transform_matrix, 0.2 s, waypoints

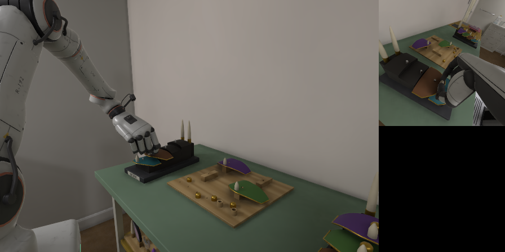R 447 439 76, 28 11 -95, 41 -91 2, 0, tips 24 51 154, 26 80 156, 9 64 89, -15 61 80, -31 59 72. Camera 227 -386 379, 42 88 -22, 90 -44 -1
matrix: 0.866 0.412 0.284 0.447 0.396 -0.911 0.112 0.439 0.305 0.016 -0.952 0.076; gripper: 0.000; thumb: 0.024 0.051 0.154; index: 0.026 0.080 0.156; middle: 0.009 0.064 0.089; ring: -0.015 0.061 0.080; little: -0.031 0.059 0.072

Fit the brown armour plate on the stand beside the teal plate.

matrix: 0.868 0.409 0.283 0.447 0.397 -0.912 0.100 0.438 0.299 0.025 -0.954 0.077; gripper: 0.003; thumb: 0.024 0.049 0.154; index: 0.026 0.082 0.157; ring: -0.015 0.061 0.079; little: -0.030 0.059 0.073
